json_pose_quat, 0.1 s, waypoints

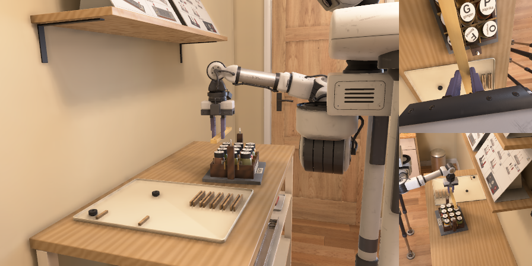R 592 -299 186, 0 0 -100, -100 -6 0, 21. Base. Camera 249 817 422, 34 -92 -19, -94 -34 -4
{"arm": {"position": [0.592, -0.299, 0.186], "rotation": [0.001, -0.728, 0.685, 0.002], "gripper": 0.021}, "base": [0.000, 0.000, 0.000]}

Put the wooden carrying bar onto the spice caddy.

{"arm": {"position": [0.578, -0.327, 0.195], "rotation": [0.000, -0.733, 0.681, 0.001], "gripper": 0.000}}
